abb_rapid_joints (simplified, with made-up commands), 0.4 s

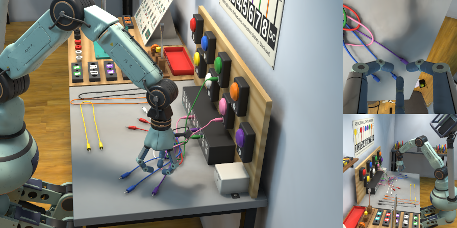R joints 34 27 92 0 49 78, 421 -322 64, -4 -12 -99, -35 -93 13, 30, tips 0 -23 133, 20 12 133, -20 11 132. Torso joints 105. Base. Camera 202 -1495 988, 18 84 -52, 98 -19 4
MoveAbsJ [33.9,26.8,92.2,-0.2,48.9,77.8], v10, fine, tool0;
g_MoveTo 29.7;
Set_thumb [0.0,-22.7,132.9];
Set_index [20.0,11.7,132.8];
Set_middle [-19.7,11.3,132.4];
Set_torso [104.6];
Set_base [0.0,0.0,0.0];

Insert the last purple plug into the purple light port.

MoveAbsJ [33.7,31.8,92.8,-0.3,42.9,79.1], v150, fine, tool0;
g_MoveTo 30.1;
Set_thumb [0.0,-22.6,132.9];
Set_index [20.6,11.5,132.8];
Set_middle [-20.6,11.5,132.5];
Set_base [-0.1,0.0,0.0];
